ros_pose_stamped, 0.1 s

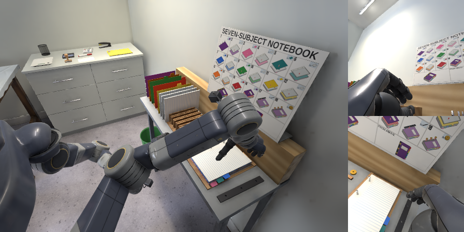R 612 -82 180, -9 20 -97, 99 -3 -10, 96, tips 15 -12 123, 21 106 124, 4 106 125, -13 107 122, -28 104 102. L 525 145 63, 99 1 -12, -10 -52 -85, 10, tips 15 -34 125, 21 -59 126, 4 -59 125, -12 -60 122, -28 -62 109. Base. Camera 277 -320 594, 37 71 -60, 88 -47 -1
right_pose: {position: {x: 0.6119, y: -0.0820, z: 0.1797}, orientation: {x: -0.718, y: -0.687, z: -0.036, w: 0.106}}
right_gripper: {position: 0.0960}
right_thumb: {thumb_x: 0.0149, thumb_y: -0.0120, thumb_z: 0.1231}
right_index: {index_x: 0.0211, index_y: 0.1057, index_z: 0.1242}
right_middle: {middle_x: 0.0039, middle_y: 0.1063, middle_z: 0.1253}
right_ring: {ring_x: -0.0125, ring_y: 0.1067, ring_z: 0.1216}
right_little: {little_x: -0.0281, little_y: 0.1044, little_z: 0.1022}
left_pose: {position: {x: 0.5251, y: 0.1446, z: 0.0632}, orientation: {x: -0.654, y: 0.363, z: -0.579, w: 0.326}}
left_gripper: {position: 0.0101}
left_thumb: {thumb_x: 0.0148, thumb_y: -0.0340, thumb_z: 0.1246}
left_index: {index_x: 0.0206, index_y: -0.0588, index_z: 0.1257}
left_middle: {middle_x: 0.0040, middle_y: -0.0594, middle_z: 0.1254}
left_ring: {ring_x: -0.0122, ring_y: -0.0602, ring_z: 0.1221}
left_little: {little_x: -0.0276, little_y: -0.0617, little_z: 0.1087}
base: {forward: 0.0000, left: 0.0000, turn_left: 0.000}

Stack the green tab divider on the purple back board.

right_pose: {position: {x: 0.6119, y: -0.0822, z: 0.1801}, orientation: {x: -0.719, y: -0.686, z: -0.036, w: 0.106}}
left_pose: {position: {x: 0.5284, y: 0.2052, z: 0.0679}, orientation: {x: -0.674, y: 0.300, z: -0.607, w: 0.296}}
left_thumb: {thumb_x: 0.0150, thumb_y: -0.0341, thumb_z: 0.1247}
left_index: {index_x: 0.0206, index_y: -0.0582, index_z: 0.1250}
left_middle: {middle_x: 0.0037, middle_y: -0.0597, middle_z: 0.1254}
left_ring: {ring_x: -0.0121, ring_y: -0.0600, ring_z: 0.1221}
left_little: {little_x: -0.0273, little_y: -0.0619, little_z: 0.1087}
